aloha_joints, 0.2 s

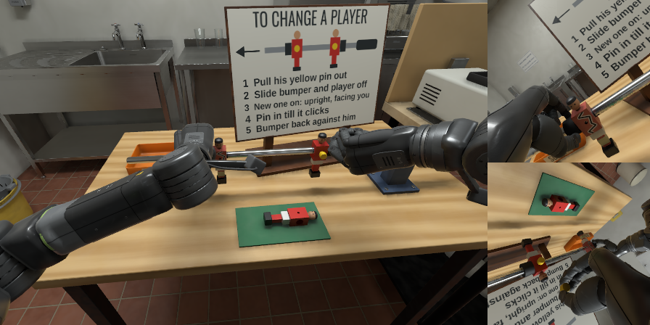R joints 64 49 -27 119 -110 67 77, 570 -187 206, 99 13 -8, -15 81 -57, 6, tips 15 35 124, 24 57 126, 5 55 125, -10 43 56, -22 42 51. L joints 81 28 -64 113 9 -93 68, 613 99 131, 57 8 -82, -81 -10 -57, 13, tips 15 -27 124, 15 -66 125, 6 -44 72, -10 -40 64, -21 -40 58. Torso joints 188. Camera 166 2 436, 81 2 -59, 3 -100 0
[1.407, 0.496, -1.120, 1.968, 0.154, -1.625, 1.195, 0.14, 0.015, -0.027, 0.124, 0.015, -0.066, 0.125, 0.006, -0.044, 0.072, -0.010, -0.040, 0.064, -0.021, -0.040, 0.058, 1.123, 0.863, -0.465, 2.085, -1.921, 1.163, 1.338, 0.06, 0.015, 0.035, 0.124, 0.024, 0.057, 0.126, 0.005, 0.055, 0.125, -0.010, 0.043, 0.056, -0.022, 0.042, 0.051, 0.188]

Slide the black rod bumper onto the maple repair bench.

[1.406, 0.503, -1.117, 1.974, 0.156, -1.624, 1.194, 0.00, 0.017, -0.043, 0.120, 0.017, -0.048, 0.120, 0.006, -0.044, 0.069, -0.010, -0.040, 0.061, -0.020, -0.040, 0.056, 1.123, 0.863, -0.465, 2.086, -1.921, 1.163, 1.338, 0.00, 0.018, 0.057, 0.116, 0.021, 0.043, 0.120, 0.005, 0.046, 0.121, -0.010, 0.043, 0.056, -0.022, 0.042, 0.051, 0.188]
